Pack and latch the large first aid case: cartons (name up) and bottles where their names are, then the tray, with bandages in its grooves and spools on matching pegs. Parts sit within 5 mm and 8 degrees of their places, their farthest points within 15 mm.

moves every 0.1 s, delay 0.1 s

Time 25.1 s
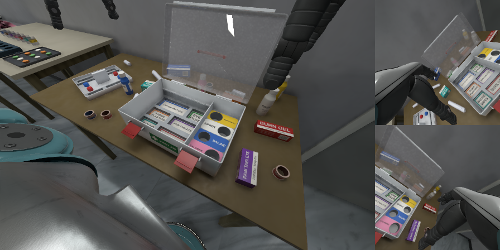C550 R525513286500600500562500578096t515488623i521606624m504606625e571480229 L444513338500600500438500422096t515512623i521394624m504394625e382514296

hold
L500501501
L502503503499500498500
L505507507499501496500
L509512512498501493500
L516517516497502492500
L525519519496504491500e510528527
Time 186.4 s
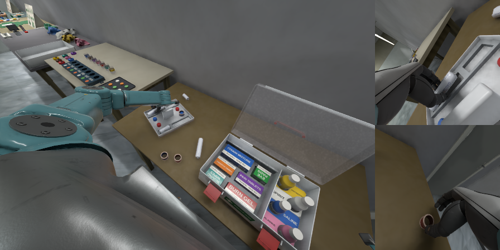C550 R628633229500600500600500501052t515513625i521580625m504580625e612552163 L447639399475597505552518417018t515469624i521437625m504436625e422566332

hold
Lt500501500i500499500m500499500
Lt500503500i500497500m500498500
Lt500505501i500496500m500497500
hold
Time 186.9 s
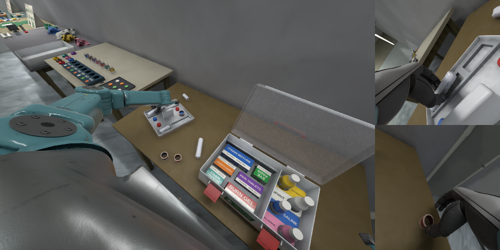C550 R628633229500600500600500501052t515513625i521580625m504580625e612552163 L447639400475597505552518417019t515469624i521436625m504435625e422566332

hold
L500499500
L502491500
L506481499500501500500
L510474499500505499500
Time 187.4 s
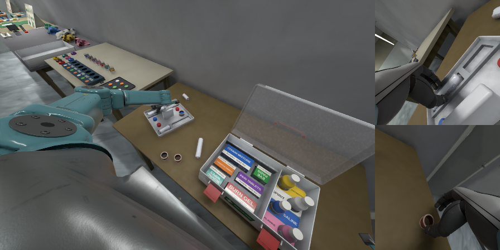C550 R628633229500600500600500501052t515513625i521580625m504580625e612552163 L447637399475597505552518417026t515474624i521433625m504433625e421566332

L514472499500510498500
L520471498500515497500
L526472497500518496500
L529474496500518496500
L530477496499518496500e494487501
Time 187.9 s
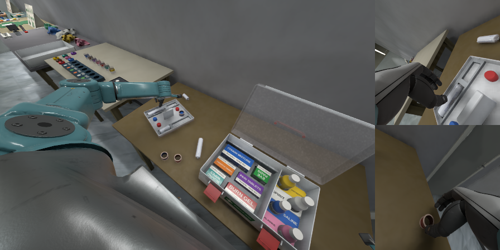C550 R628633229500600500600500501052t515513625i521580625m504580625e612552163 L457623399480597510535517408026t515474624i521432625m504433625e416559332

L530481494499519496500
L530483493499519496500
L529485491499518496500
L528486490499518496500
L528488488498519496500
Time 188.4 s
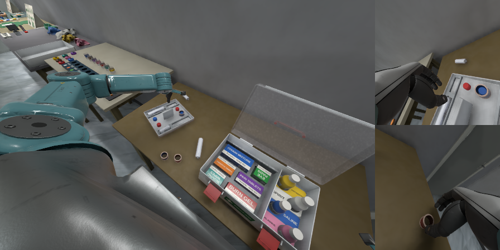C550 R628633229500600500600500501052t515513625i521580625m504580625e612552163 L473612395491599514503514401026t515474624i521432625m504433625e413554332

L527490487498519496500
L526492485498518496500
L525493484497518496500
L525494482497519496500
L523496481497518497500
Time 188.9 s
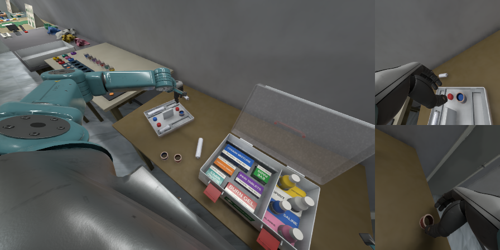C550 R628633229500600500600500501052t515513625i521580625m504580625e612552163 L487607388502599512470512405026t515474624i521432625m504433625e411552331

L521498479497518497500
L520499478497519497500
L518501476497519497500
L516502475496518498500
L513504474496518498500
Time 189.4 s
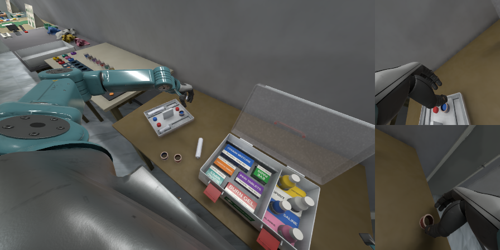C550 R628633229500600500600500501052t515513625i521580625m504580625e612552163 L499606376510599504440510421026t515474624i521432625m504433625e411552331

L512505473496519498500
L509507472496519498500e499496500
L506508471496518498500
L503509471496518499500
L501511471495518500500
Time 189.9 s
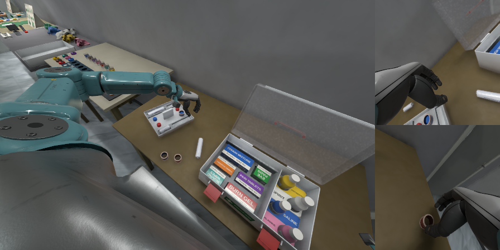C550 R628633229500600500600500501052t515513625i521580625m504580625e612552163 L505609361513599494417507444026t515474624i521432625m504433625e410551330

L500512471495519500500
L497513470496519500500
L495513471496519500500
L492514471496519500500
L490516471496519500500
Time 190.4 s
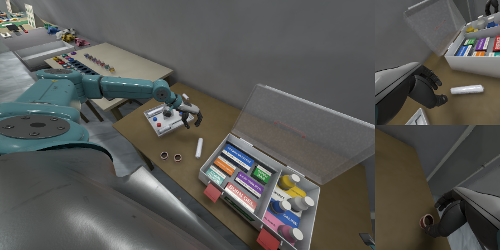C550 R628633229500600500600500501052t515513625i521580625m504580625e612552163 L504616345509598482403504475026t515474624i521432625m504433625e409552330

L488517471496518501500
L485517471496518501500
L483518471496519502500
L480519471496519502500
L479519472496518502500
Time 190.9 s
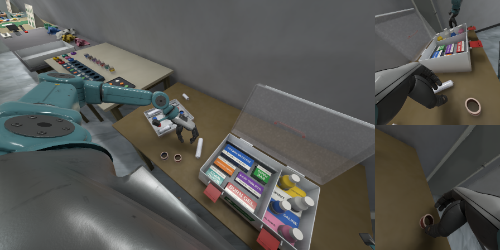C550 R628633229500600500600500501052t515513625i521580625m504580625e612552163 L496624329500597474400502509026t515474624i521432625m504433625e408554329

L480517477497515502500
L483514482498512501500
L489509490499507501500
L495504496
hold
